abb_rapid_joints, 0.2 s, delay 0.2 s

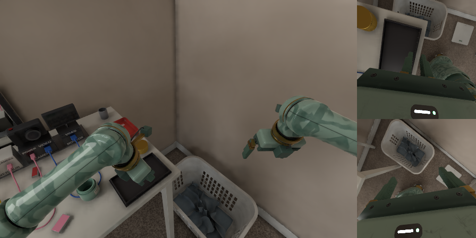R joints 39 69 -29 122 97 -110 -91, 459 -374 114, 26 -6 -96, -23 -97 0, 110. L joints 61 16 -59 101 86 -110 -140, 501 -4 81, 18 -31 -93, -88 -48 -1, 20. Torso joints 256. Base. Camera 184 -21 542, 76 -19 -62, -25 -97 0
T_ROB_R: MoveAbsJ [38.6,68.7,-29.1,122.3,96.8,-110.3,-90.9], vmax, fine, tool0;
T_ROB_R: g_MoveTo 110.0;
T_ROB_L: MoveAbsJ [61.0,16.3,-58.5,101.3,86.0,-109.5,-139.9], vmax, fine, tool0;
T_ROB_L: g_MoveTo 19.9;
Set_torso [256.0];
Set_base [0.0,0.0,0.0];

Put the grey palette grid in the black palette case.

T_ROB_L: MoveAbsJ [62.3,16.3,-58.6,101.7,87.9,-110.7,-138.6], vmax, fine, tool0;
Set_base [0.1,-0.2,0.0];
